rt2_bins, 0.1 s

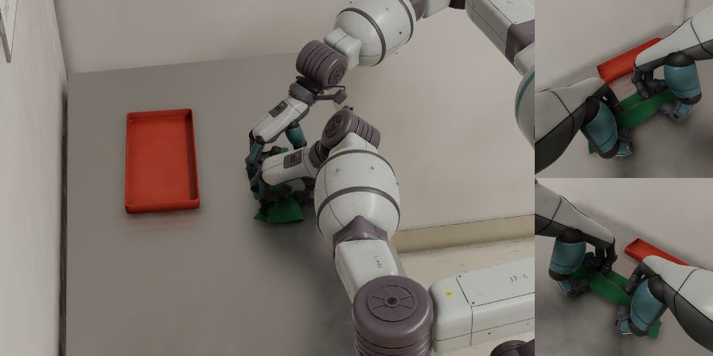R 639 -367 -1, 0 22 -98, 98 18 4, 16, tips 24 31 132, 26 79 135, 9 54 93. L 640 -281 -1, 0 -23 -97, -99 15 -4, 16, tips 24 -31 133, 26 -80 135, 9 -55 92. Base. Camera 873 1093 1135, -11 -78 -61, -99 15 -1

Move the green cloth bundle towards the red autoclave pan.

0 128 128 128 128 128 128 234 128 129 128 128 127 128 128 128 128 128 128 128 128 128 128 255 128 129 128 128 127 128 128 128 128 128 128 128
